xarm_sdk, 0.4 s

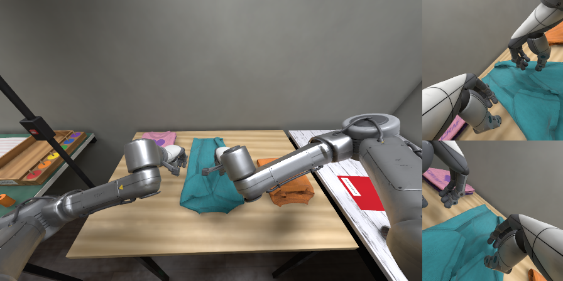R 544 -50 66, 13 1 -99, 99 10 13, 25, tips 15 30 134, 25 72 136, 7 71 135, -12 72 131. L 533 112 83, 8 -3 -100, -94 33 -8, 26, tips 15 -29 134, 25 -71 136, 7 -71 135, -11 -72 132. Base. Camera 140 -2 561, 76 -2 -65, -3 -100 0
right.set_servo_cartesian([543.7, -49.8, 65.6, 172.7, 0.0, 95.7])
right.set_gripper_position(206)
right.move_thumb(15.2, 30.0, 134.3)
right.move_index(24.9, 71.6, 135.7)
right.move_middle(6.8, 71.1, 135.4)
right.move_ring(-11.6, 72.0, 131.4)
left.set_servo_cartesian([533.5, 111.6, 83.0, -175.3, -0.1, -109.1])
left.set_gripper_position(211)
left.move_thumb(15.1, -29.5, 134.2)
left.move_index(24.6, -71.4, 135.5)
left.move_middle(6.5, -71.3, 135.2)
left.move_ring(-11.2, -72.0, 131.5)
base.move(0.0, 0.0, 0.0)

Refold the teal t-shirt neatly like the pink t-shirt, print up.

right.set_servo_cartesian([536.3, -42.7, 62.4, 172.2, 0.1, 93.2])
right.set_gripper_position(204)
right.move_thumb(15.3, 29.8, 134.3)
right.move_middle(6.8, 71.2, 135.4)
right.move_ring(-11.5, 71.6, 131.3)
left.set_servo_cartesian([538.2, 119.6, 82.5, -174.8, 0.0, -105.6])
left.set_gripper_position(215)
left.move_thumb(14.6, -29.4, 134.2)
left.move_index(24.9, -71.7, 135.4)
left.move_middle(6.5, -71.5, 135.3)
left.move_ring(-11.2, -72.3, 131.5)
